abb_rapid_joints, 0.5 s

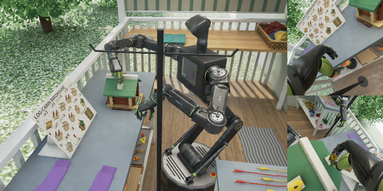R joints 102 54 -92 85 127 -78 -57, 488 -229 214, -1 1 -100, 6 100 1, 18, tips 15 31 124, 24 65 125, 6 63 124, -10 42 56, -22 42 51. L joints 69 50 -64 121 61 -75 33, 463 132 131, 3 3 -100, -84 54 -1, 37, tips 15 -21 124, 24 -73 125, 7 -73 125, -10 -40 66, -21 -39 60. Torso joints 385. Base. Camera 881 1113 942, -33 -78 -53, -92 40 -3
T_ROB_R: MoveAbsJ [101.8,54.4,-91.6,84.5,127.4,-77.8,-56.7], vmax, fine, tool0;
T_ROB_R: g_MoveTo 18.2;
T_ROB_R: Set_thumb [14.6,30.6,124.0];
T_ROB_R: Set_index [23.6,65.2,125.0];
T_ROB_R: Set_middle [6.0,62.5,124.0];
T_ROB_R: Set_ring [-10.0,42.1,56.1];
T_ROB_R: Set_little [-21.8,41.7,50.6];
T_ROB_L: MoveAbsJ [68.9,49.7,-63.7,120.8,60.9,-74.8,33.3], vmax, fine, tool0;
T_ROB_L: g_MoveTo 37.1;
T_ROB_L: Set_thumb [15.4,-21.1,123.9];
T_ROB_L: Set_index [23.8,-73.1,125.2];
T_ROB_L: Set_middle [6.5,-73.3,125.0];
T_ROB_L: Set_ring [-10.2,-40.4,66.2];
T_ROB_L: Set_little [-21.2,-38.8,59.5];
Set_torso [384.6];
Set_base [0.0,0.0,0.0];

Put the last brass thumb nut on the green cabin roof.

T_ROB_R: MoveAbsJ [100.1,54.4,-91.6,84.3,126.8,-76.7,-57.8], vmax, fine, tool0;
T_ROB_R: g_MoveTo 3.2;
T_ROB_R: Set_thumb [16.7,47.6,117.9];
T_ROB_R: Set_index [22.0,55.1,122.0];
T_ROB_R: Set_middle [5.8,55.3,121.2];
T_ROB_R: Set_ring [-10.5,41.6,56.7];
T_ROB_R: Set_little [-21.2,40.9,51.2];
T_ROB_L: Set_index [23.8,-73.3,125.1];
T_ROB_L: Set_ring [-10.3,-40.4,65.4];
T_ROB_L: Set_little [-20.8,-38.8,59.6];
Set_base [0.0,0.1,0.0];
